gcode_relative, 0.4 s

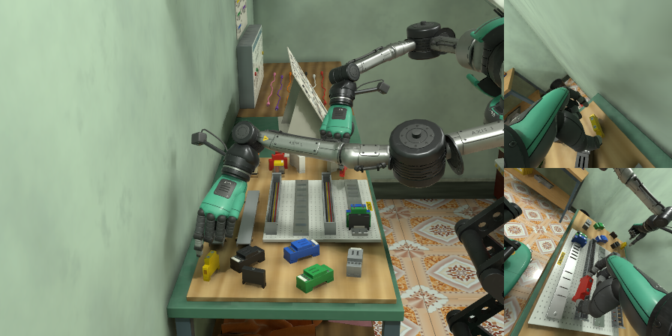R 438 -151 110, 0 -1 -100, 20 98 -1, 31, tips 15 15 124, 15 78 125, 7 45 63, -10 42 57, -21 41 52. L 727 227 90, 20 -6 -98, -29 -96 0, 43, tips 15 -7 124, 15 -87 126, 6 -43 75, -10 -40 66, -22 -39 60. Base. Camera 529 1253 664, 9 -92 -38, -100 -8 -5

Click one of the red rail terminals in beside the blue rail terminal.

T1 G91 G1 X-8.7 Y58.1 Z0.4 A0.3 B-0.1 C-27.6 S16.5
T1 M100 (ring) -0.1 1.0 -0.9
T2 G91 G1 X0.0 Y0.0 Z0.0 A0.0 B0.0 C0.0 S43.6
